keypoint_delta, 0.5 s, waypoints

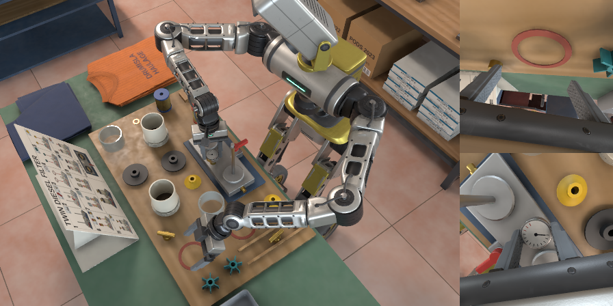R -85 1167 799, 3 98 -19, -99 0 -16, 43. L -140 1199 479, -62 77 -15, 24 0 -97, 101. Base. Camera 1262, -2 82 57, 100 2 0

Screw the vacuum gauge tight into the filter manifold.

R500500500492500498509500502 L500500500 B500500500
